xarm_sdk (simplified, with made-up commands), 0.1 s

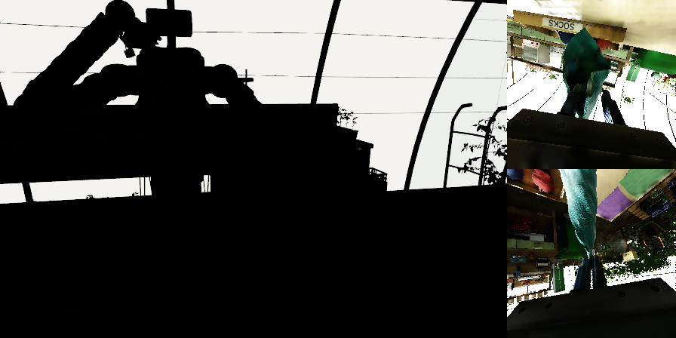R 738 -37 1358, 54 54 -64, -70 71 1, 5. L 696 14 962, 96 -24 -10, 24 97 0, 38. Base. Camera 1862 -8 1282, -95 22 -23, 22 98 1
right.set_servo_cartesian([737.9, -36.5, 1357.9, 179.3, 50.1, -135.9])
right.set_gripper_position(42)
left.set_servo_cartesian([696.1, 13.6, 962.0, 179.9, 84.0, 165.7])
left.set_gripper_position(294)
base.move(0.0, 0.0, 0.0)

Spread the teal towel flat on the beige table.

right.set_servo_cartesian([737.9, -36.4, 1358.0, 179.4, 50.1, -135.9])
right.set_gripper_position(55)
left.set_servo_cartesian([696.1, 13.6, 961.7, 180.0, 84.0, 165.8])
left.set_gripper_position(0)
